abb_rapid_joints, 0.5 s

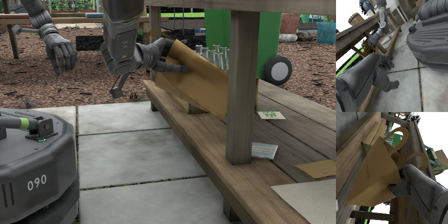R joints 2 46 -34 105 91 56 -121, 441 -355 375, 66 -69 -32, 75 62 22, 0, tips 16 43 123, 22 57 126, 4 53 124, -12 53 120, -24 51 106. L joints 107 31 -146 84 15 40 29, 428 117 329, -12 -32 -94, 32 89 -34, 44, tips 15 -17 124, 21 -76 125, 4 -76 125, -12 -77 122, -28 -78 109. Torso joints 9. Camera -448 -853 550, 81 51 -28, 53 -85 -1
T_ROB_R: MoveAbsJ [2.3,45.7,-34.3,104.7,91.4,56.0,-120.9], vmax, fine, tool0;
T_ROB_R: g_MoveTo 0.0;
T_ROB_R: Set_thumb [15.7,43.5,122.9];
T_ROB_R: Set_index [21.5,57.2,125.7];
T_ROB_R: Set_middle [4.0,53.3,124.3];
T_ROB_R: Set_ring [-11.9,52.9,120.1];
T_ROB_R: Set_little [-24.3,50.9,105.8];
T_ROB_L: MoveAbsJ [107.0,31.0,-146.2,83.9,14.6,39.8,29.0], vmax, fine, tool0;
T_ROB_L: g_MoveTo 44.0;
T_ROB_L: Set_thumb [14.8,-17.1,124.2];
T_ROB_L: Set_index [21.0,-75.9,125.4];
T_ROB_L: Set_middle [4.1,-76.4,125.3];
T_ROB_L: Set_ring [-12.4,-77.0,121.7];
T_ROB_L: Set_little [-27.5,-78.5,109.3];
Set_torso [9.1];

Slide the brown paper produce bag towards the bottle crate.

T_ROB_R: MoveAbsJ [12.4,48.6,-33.1,94.7,92.0,47.9,-109.0], vmax, fine, tool0;
T_ROB_R: Set_thumb [16.1,47.4,121.4];
T_ROB_R: Set_index [21.2,50.6,123.2];
T_ROB_R: Set_middle [4.3,51.7,123.6];
T_ROB_R: Set_ring [-11.8,52.8,120.1];
T_ROB_R: Set_little [-24.3,50.8,105.7];
T_ROB_L: MoveAbsJ [107.2,31.1,-146.2,84.1,14.6,39.7,29.0], vmax, fine, tool0;
T_ROB_L: g_MoveTo 44.3;
T_ROB_L: Set_thumb [14.9,-16.6,124.4];
T_ROB_L: Set_index [20.9,-75.7,125.6];
T_ROB_L: Set_middle [4.1,-76.3,125.3];
T_ROB_L: Set_ring [-12.4,-76.8,121.6];
